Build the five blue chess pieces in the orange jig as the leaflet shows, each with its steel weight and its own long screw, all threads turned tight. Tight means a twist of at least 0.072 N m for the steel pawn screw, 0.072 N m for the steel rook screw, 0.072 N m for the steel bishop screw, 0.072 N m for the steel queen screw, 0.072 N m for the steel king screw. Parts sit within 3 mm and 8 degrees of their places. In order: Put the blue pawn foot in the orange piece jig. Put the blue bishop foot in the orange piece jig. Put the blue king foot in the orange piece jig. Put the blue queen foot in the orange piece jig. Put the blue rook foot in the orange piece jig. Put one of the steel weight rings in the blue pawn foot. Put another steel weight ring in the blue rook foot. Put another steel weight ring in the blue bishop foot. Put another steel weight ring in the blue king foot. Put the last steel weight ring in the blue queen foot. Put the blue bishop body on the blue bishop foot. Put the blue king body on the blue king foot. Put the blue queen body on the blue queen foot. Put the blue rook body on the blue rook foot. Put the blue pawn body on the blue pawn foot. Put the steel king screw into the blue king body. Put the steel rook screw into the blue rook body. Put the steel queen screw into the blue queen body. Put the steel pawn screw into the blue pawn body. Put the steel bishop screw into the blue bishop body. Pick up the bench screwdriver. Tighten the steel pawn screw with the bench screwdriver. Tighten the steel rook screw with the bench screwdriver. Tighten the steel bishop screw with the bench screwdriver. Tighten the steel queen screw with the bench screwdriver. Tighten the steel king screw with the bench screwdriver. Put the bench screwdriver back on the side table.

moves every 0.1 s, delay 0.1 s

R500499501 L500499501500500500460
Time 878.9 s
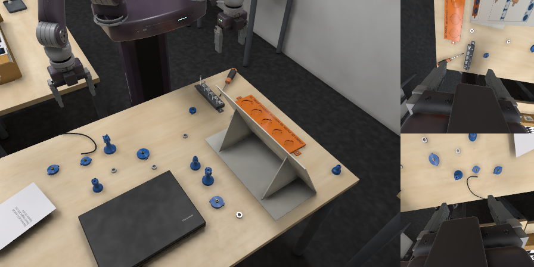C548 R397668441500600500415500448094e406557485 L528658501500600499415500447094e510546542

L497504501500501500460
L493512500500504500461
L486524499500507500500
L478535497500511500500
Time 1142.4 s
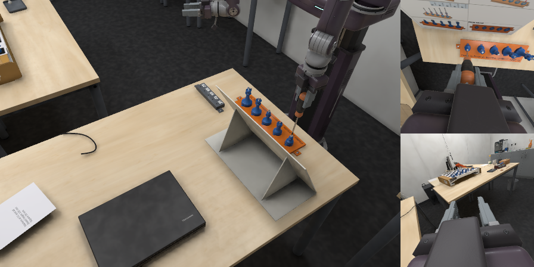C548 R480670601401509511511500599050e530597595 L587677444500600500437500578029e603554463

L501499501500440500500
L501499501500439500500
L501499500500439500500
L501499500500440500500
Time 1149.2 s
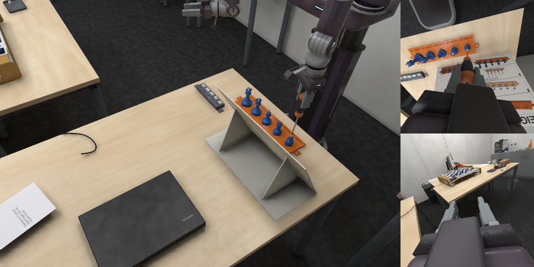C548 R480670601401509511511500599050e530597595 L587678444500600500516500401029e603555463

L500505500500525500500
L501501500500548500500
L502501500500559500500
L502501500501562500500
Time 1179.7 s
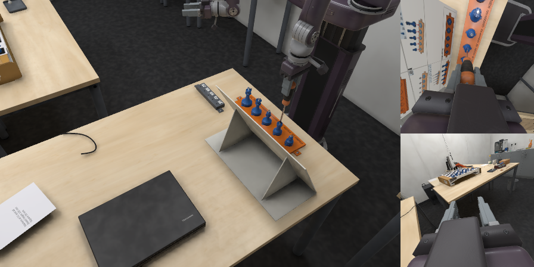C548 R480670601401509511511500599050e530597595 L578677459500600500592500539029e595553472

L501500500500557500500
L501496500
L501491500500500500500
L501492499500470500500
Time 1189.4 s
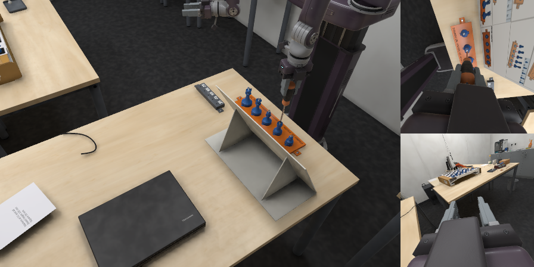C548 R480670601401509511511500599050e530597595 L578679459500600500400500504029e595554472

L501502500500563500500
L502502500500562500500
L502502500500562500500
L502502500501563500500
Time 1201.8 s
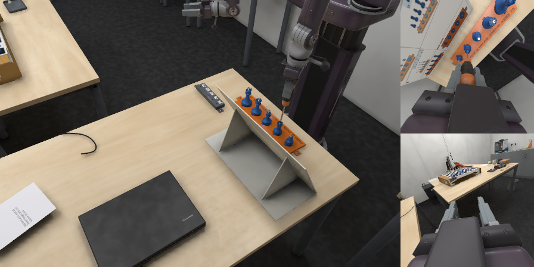C548 R480670601401509511511500599050e530597595 L578680459500600500566500575029e593555471

L501501500500516500500
hold
hold
L502501500500526501500
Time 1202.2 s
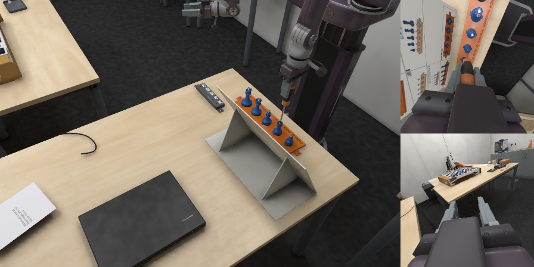C548 R480670601401509511511500599050e530597595 L578680459501600500581499559029e593555471

L502501500500547501500
L502501500500536500500
L501501500500515500500
hold
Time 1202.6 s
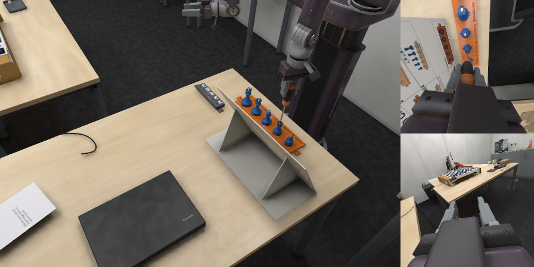C548 R480670601401509511511500599050e530597595 L578680459500600500598500520030e593555471

hold
L501501500500526500500
L502501500500547500500
L502501500500537501500
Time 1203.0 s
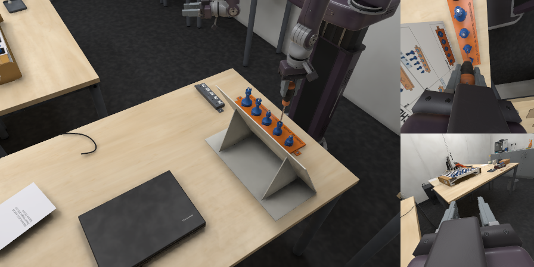C548 R480670601401509511511500599050e530597595 L578680459501600500600499496030e593555471

L502501500500516501500
hold
hold
L501496500500496500500
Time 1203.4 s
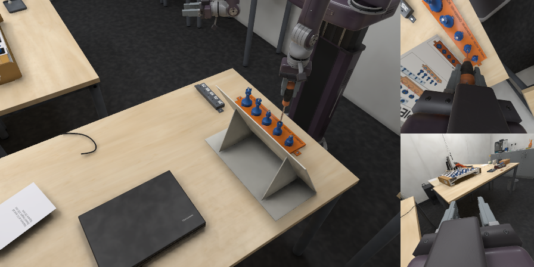C548 R480670601401509511511500599050e530597595 L578680459500600500597500474030e593555471

L501492500500487500500
L501492500500468500500
L501495500500450500500
L501498500500441500500
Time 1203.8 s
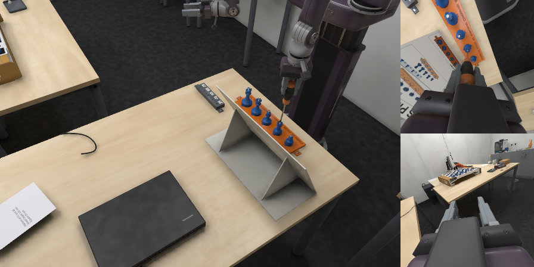C548 R480670601401509511511500599050e530597595 L578678459500600500600500507030e594553472

L501499500500440499500
L501500500500440499500
L500500500499440500500
L501499500499439500500
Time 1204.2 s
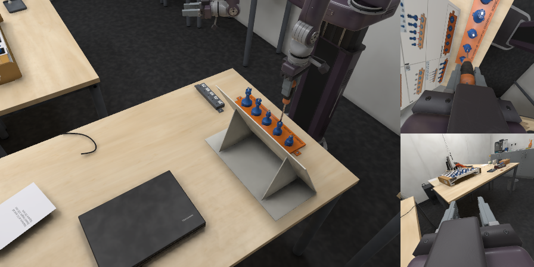C548 R480670601401509511511500599050e530597595 L578678459500600500559499580030e594553472

L501499501500439500500
L501499500500440500500
L501499500500440500500
L501499500500440500500
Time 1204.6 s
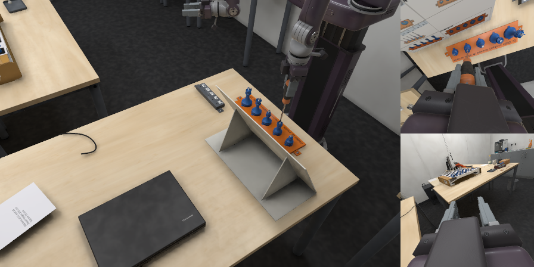C548 R480670601401509511511500599050e530597595 L578678459500600500476500597030e594553472

L501499500500439500500
L501499500499439500500
L501499500499439500500
L501499500500440500500
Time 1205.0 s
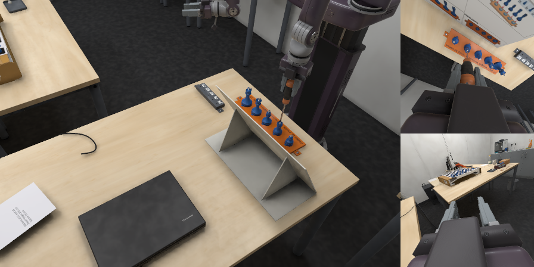C548 R480670601401509511511500599050e530597595 L578678459500600500410500543030e594553472

L501499500500440500500
L501499500500439500500
L501499500499440500500
L501499500499439500500
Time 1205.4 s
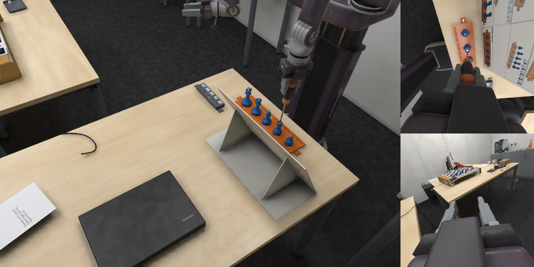C548 R480670601401509511511500599050e530597595 L578678459500600500409500458030e594553472

L501499501499440500500
L501500501499439500500
L501500500500444500500
L501499500500464500500
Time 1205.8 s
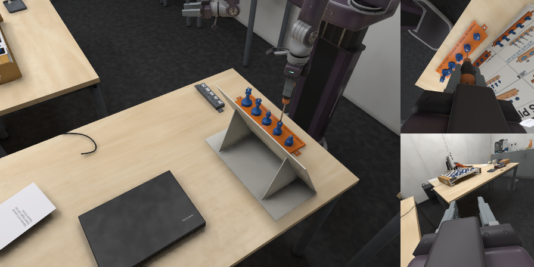C548 R480670601401509511511500599050e530597595 L578678459501600500474500403030e594553472

L501499500500486500500
L501499500
hold
L501500500
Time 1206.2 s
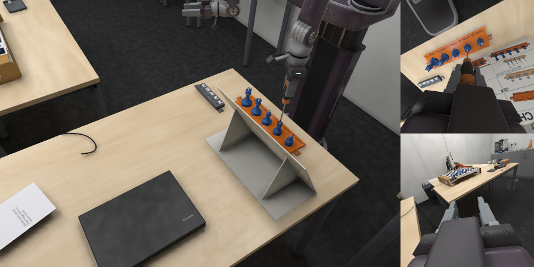C548 R480670601401509511511500599050e530597595 L578678459501600500495500400030e594553472

L501504500
L500509501
L500507501
L501502500
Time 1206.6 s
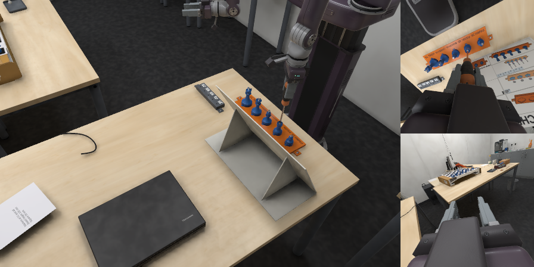C548 R480670601401509511511500599050e530597595 L577680459501600500495500400030e593555472

hold
L501501500500500501500
hold
hold
L501501500500525501500
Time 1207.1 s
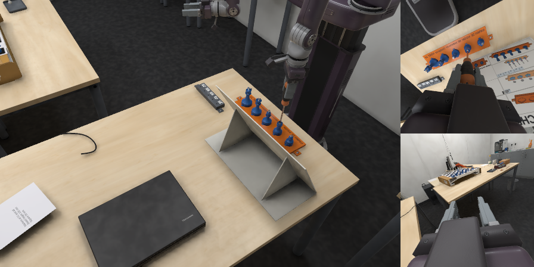C548 R480670601401509511511500599050e530597595 L577680459501600500495500400030e593555472

L501501500500546501500
L501501500500536500500
L501501499500515500508
hold
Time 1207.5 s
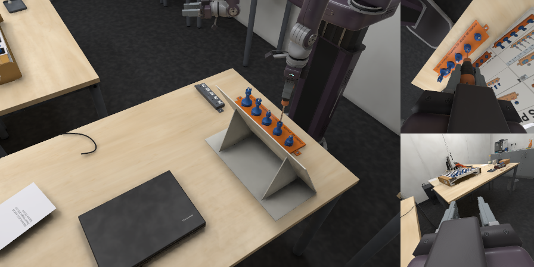C548 R480670601401509511511500599050e530597595 L577680459500600500455500411031e593555472

hold
L502501500
hold
hold
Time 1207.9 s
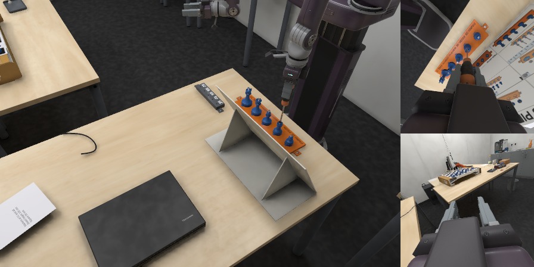C548 R480670601401509511511500599050e530597595 L577680459500600500453500411031e593555472

hold
L501501500500526500500
L501501500500547500500
L501501499500537500508
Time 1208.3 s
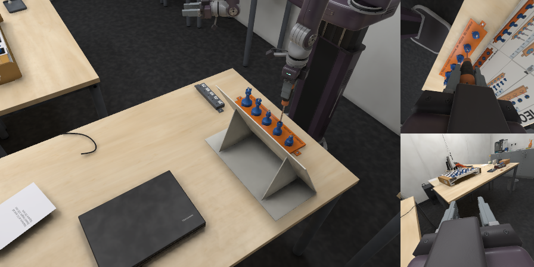C548 R480670601401509511511500599050e530597595 L577680459500600500428500430032e593555472

L501501499500516500500
hold
L502501499499502501508
hold
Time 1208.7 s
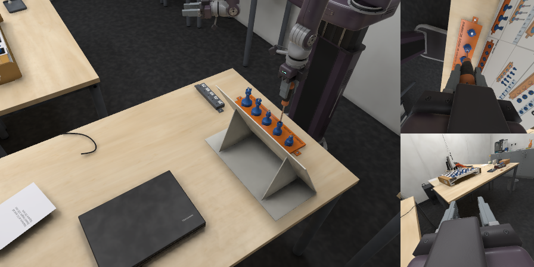C548 R480670601401509511511500599050e530597595 L577680459500600500420500441033e593555472

hold
hold
L501500500500496500509
L501499500500490500500
